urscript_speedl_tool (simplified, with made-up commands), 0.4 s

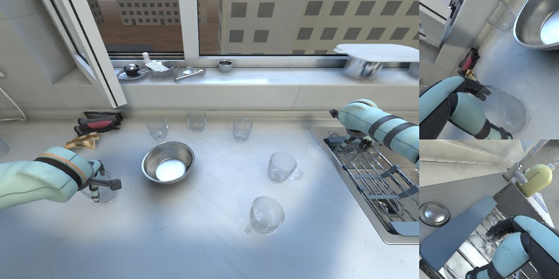R 535 469 432, -1 100 2, 100 1 5, 59, tips 13 2 105, 19 74 105, 4 73 106. L -302 406 240, -19 98 -7, 33 0 -94, 67, tips 12 -2 105, 18 -81 105, 3 -81 106. Base. Head 0 32. Camera 474, 0 70 72, 100 0 0

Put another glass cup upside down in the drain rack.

right: speedl(in_tool([-0.001, -0.001, 0.003, 0.00, 0.00, 0.00]), a=5)
right: rq_move(115)
right: set_thumb([-0.001, -0.023, 0.009])
right: set_index([0.001, 0.015, 0.004])
right: set_middle([-0.001, 0.007, 0.001])
left: speedl(in_tool([0.000, 0.000, -0.005, 0.00, 0.00, 0.00]), a=5)
left: rq_move(91)
left: set_thumb([-0.002, 0.003, 0.000])
left: set_index([0.000, 0.004, -0.003])
left: set_middle([0.000, 0.005, -0.003])
set_base([0.000, 0.000, 0.000])
set_head([0.00, 0.00])
